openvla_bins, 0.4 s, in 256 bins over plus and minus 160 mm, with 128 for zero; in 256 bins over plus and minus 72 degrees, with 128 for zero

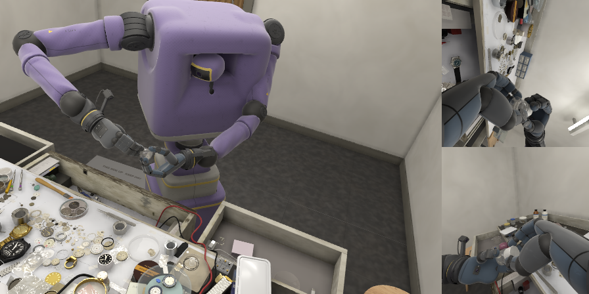R -232 2 909, 66 53 54, 38 38 -84, 16, tips 17 23 105, 26 55 106, 7 55 106. L -202 24 932, -68 -52 -52, 48 -85 22, 20, tips 20 -21 105, 26 -57 106, 7 -57 106. Camera 720, 14 -82 -56

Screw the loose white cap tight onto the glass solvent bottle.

129 128 128 144 141 140 4 128 128 128 128 128 128 128 128 128 128 128 128 128 128 127 17 127 128 128 128 128 128 128 128 128
